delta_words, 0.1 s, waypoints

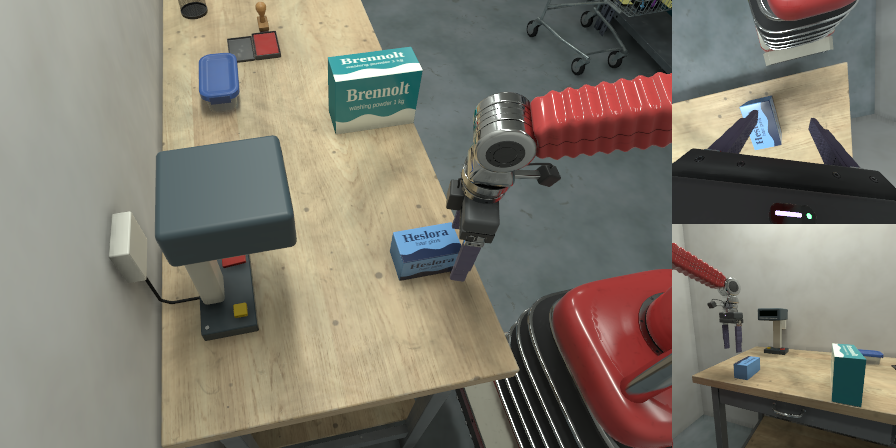R 213 703 443, 0 100 0, -17 0 -99, 95. Camera 837, 0 82 58, 100 0 0

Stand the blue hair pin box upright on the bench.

R left 20 down 21 away 34 ccw 13
